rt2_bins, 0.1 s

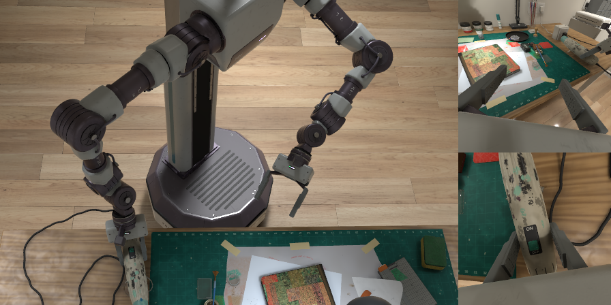R 249 -605 26, 45 -27 -85, -55 -83 -3, 55. L 456 -234 149, 22 -90 -37, -97 -18 -14, 104. Camera 800 -924 1614, -32 42 -85, 73 68 6

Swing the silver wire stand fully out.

0 128 127 127 128 128 128 66 128 128 128 128 128 128 0
